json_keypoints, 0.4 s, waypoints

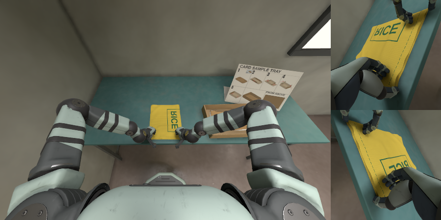R 412 -94 816, -9 -3 -100, 92 39 -10, 38, tips 13 14 104, 18 65 105, 3 65 105, -10 65 102. L 417 91 816, -8 3 -100, -92 37 8, 38, tips 12 -14 104, 17 -65 105, 3 -64 105, -10 -65 103. Base. Head 0 55. Camera 127 0 1548, 57 0 -82, 0 -100 0
{"right": {"points": [423.7, -90.3, 935.2, 386.0, -105.3, 818.7, 438.9, -82.9, 813.0], "thumb": [12.7, 14.4, 104.0], "index": [17.7, 64.8, 105.0], "middle": [3.1, 64.7, 104.9], "ring": [-10.5, 64.8, 102.4]}, "left": {"points": [426.4, 87.8, 935.2, 389.8, 101.8, 818.1, 443.4, 80.2, 813.1], "thumb": [12.5, -14.0, 104.5], "index": [17.4, -64.8, 105.5], "middle": [3.3, -64.5, 105.1], "ring": [-10.3, -65.0, 102.5]}, "base": [0.0, 0.0, 0.000], "head": [0.000, 0.959]}

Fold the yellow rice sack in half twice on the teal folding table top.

{"right": {"points": [375.7, -98.1, 930.1, 356.8, -106.4, 808.5, 409.9, -84.2, 812.4], "thumb": [12.8, 14.7, 104.0], "index": [17.8, 64.7, 105.1], "ring": [-10.4, 64.4, 102.3]}, "left": {"points": [379.2, 96.5, 928.0, 361.4, 103.5, 806.1, 414.9, 82.3, 810.7], "thumb": [12.6, -13.8, 104.5], "index": [17.5, -64.6, 105.6], "middle": [3.4, -64.6, 105.4], "ring": [-10.3, -65.1, 102.5]}}
